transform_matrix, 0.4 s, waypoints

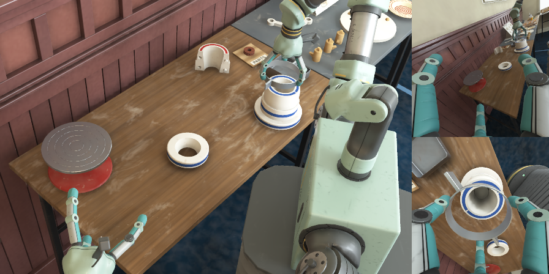R 197 -585 176, 0 0 -100, -2 100 0, 112, tips 0 -67 148, 54 30 147, -55 31 147. L 495 197 347, 15 -99 -7, -98 -16 10, 142, tips 0 82 147, 71 -41 147, -71 -41 147. Base. Camera 212 762 1231, 11 -69 -72, -97 -22 6
right matrix: -1.000 -0.017 0.001 0.197 -0.017 1.000 -0.002 -0.585 -0.001 -0.002 -1.000 0.176; gripper: 0.112; thumb: 0.000 -0.067 0.148; index: 0.054 0.030 0.147; middle: -0.055 0.031 0.147
left matrix: 0.112 -0.983 0.148 0.495 -0.054 -0.155 -0.986 0.197 0.992 0.103 -0.070 0.347; gripper: 0.142; thumb: 0.000 0.082 0.147; index: 0.071 -0.041 0.147; middle: -0.071 -0.041 0.147
base: 0.000 0.000 0.000

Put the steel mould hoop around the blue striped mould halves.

right matrix: -1.000 -0.017 -0.006 0.186 -0.017 1.000 -0.002 -0.585 0.006 -0.002 -1.000 0.160; gripper: 0.097; thumb: 0.000 -0.032 0.146; index: 0.012 0.004 0.138; middle: -0.012 0.004 0.138
left matrix: 0.112 -0.983 0.149 0.496 -0.054 -0.155 -0.986 0.197 0.992 0.102 -0.070 0.346
